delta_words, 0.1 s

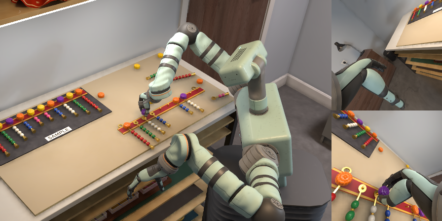R 16 1170 1498, 0 100 0, -42 0 91, 22, tips 13 21 104, 18 56 105, 3 56 105. L 35 1046 951, 0 100 0, 96 0 27, 81, tips 13 10 103, 18 -89 104, 3 -90 105. Base. Camera 1227, 5 61 79, 100 -9 0

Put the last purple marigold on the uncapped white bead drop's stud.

R down 3 close 15t501511497i499493498m500496499 L right 0 B500500500
